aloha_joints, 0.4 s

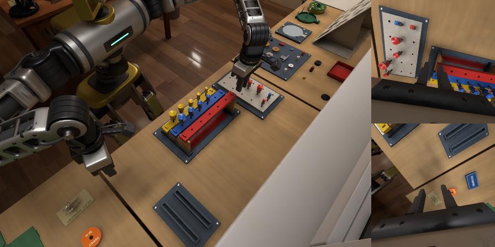R joints 103 74 -83 122 104 -105 -13, 340 -300 1023, 0 0 -100, 90 -44 0, 40. L joints 110 43 -111 96 104 -81 41, 469 207 952, -1 -1 -100, -14 -99 1, 21. Torso joints 375. Base. Camera 635 -351 1527, -34 44 -83, 81 59 -2
[1.914, 0.754, -1.940, 1.675, 1.819, -1.418, 0.710, 0.19, 1.800, 1.287, -1.444, 2.134, 1.818, -1.827, -0.236, 0.36, 0.375, 0.000, 0.000, 0.000]

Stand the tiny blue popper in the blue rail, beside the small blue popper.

[1.808, 0.753, -1.938, 1.354, 1.786, -1.416, 0.408, 0.19, 1.798, 1.287, -1.445, 2.135, 1.817, -1.825, -0.236, 0.36, 0.375, 0.000, 0.000, 0.000]
